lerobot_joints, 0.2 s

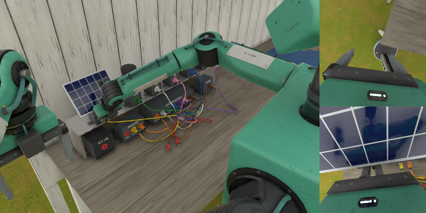R joints 97 4 -115 68 71 -59 79, 785 25 185, 55 -4 -83, -7 -100 0, 13. L joints 120 74 -86 118 -66 115 -130, 415 390 452, 0 0 -100, 0 -100 0, 110. Torso joints 726. Base. Camera 18 453 814, 58 -58 -57, -73 -68 -5
{"right_j1.pos": 97.0, "right_j2.pos": 4.2, "right_j3.pos": -114.6, "right_j4.pos": 67.6, "right_j5.pos": 71.2, "right_j6.pos": -59.1, "right_j7.pos": 78.6, "right_grip.pos": 12, "left_j1.pos": 119.9, "left_j2.pos": 74.4, "left_j3.pos": -85.5, "left_j4.pos": 118.5, "left_j5.pos": -65.9, "left_j6.pos": 114.6, "left_j7.pos": -130.3, "left_grip.pos": 100, "t1.pos": 726.2, "forward.pos": 0.0, "left.pos": 0.0, "turn_left.pos": 0.0}

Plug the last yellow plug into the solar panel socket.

{"right_j1.pos": 97.1, "right_j2.pos": 4.4, "right_j3.pos": -114.5, "right_j4.pos": 68.2, "right_j5.pos": 71.1, "right_j6.pos": -58.9, "right_j7.pos": 79.1, "right_grip.pos": 0, "left_j1.pos": 120.1, "left_j2.pos": 74.6, "left_j3.pos": -85.4, "left_j4.pos": 118.7, "left_j5.pos": -65.8, "left_j6.pos": 114.7, "left_j7.pos": -130.3, "left_grip.pos": 100, "t1.pos": 726.2, "forward.pos": 0.2, "left.pos": 0.0, "turn_left.pos": 0.0}
